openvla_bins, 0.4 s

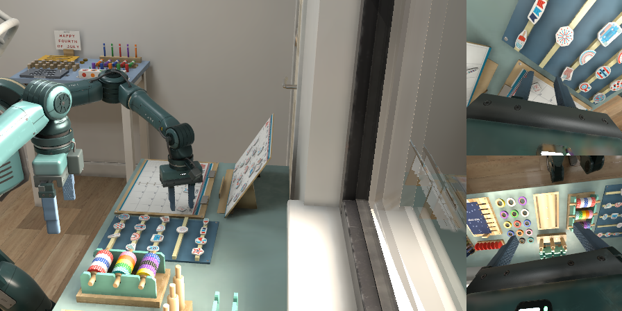R -311 97 996, -2 91 41, -5 -41 91, 110. L -145 138 1548, -2 91 41, -95 12 -30, 41. Base. Camera 795, 2 -91 -41

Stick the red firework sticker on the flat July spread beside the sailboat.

128 128 128 128 128 128 255 133 149 86 129 81 107 96 128 128 128
